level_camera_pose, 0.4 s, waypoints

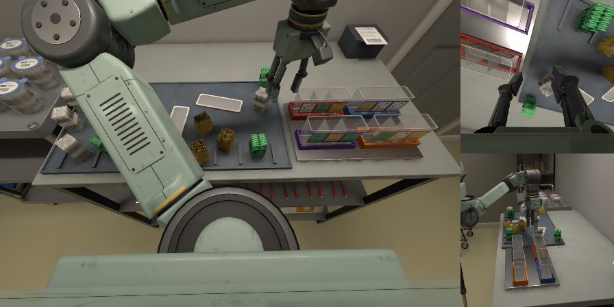R 137 313 372, 0 100 0, -94 0 -34, 55. Base. Head -1 60. Camera 433, 0 87 50, 100 0 0
R534578343500600500406500466055 B500500500 E500500

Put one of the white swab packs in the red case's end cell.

R528579348500600500435500424055
